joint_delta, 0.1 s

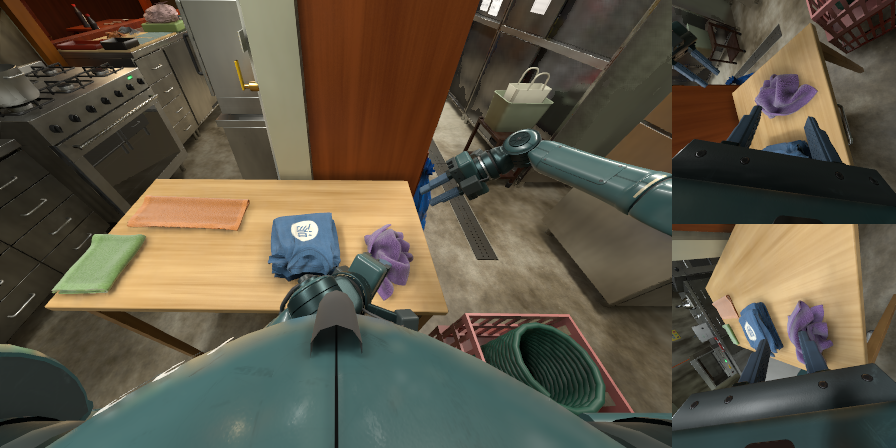R joints 77 52 -87 68 130 -66 -169, 558 -249 969, 8 70 -71, -11 -70 -71, 41. L joints 12 4 -60 133 -5 -93 112, 314 -79 965, 54 -46 -71, -54 45 -71, 61. Torso joints 443. Base. Head 0 49. Camera 107 0 1368, 66 0 -75, 0 -100 0

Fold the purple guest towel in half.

R508503497504501497506500 L505492503505502486497500 T475 B500500500 E500500
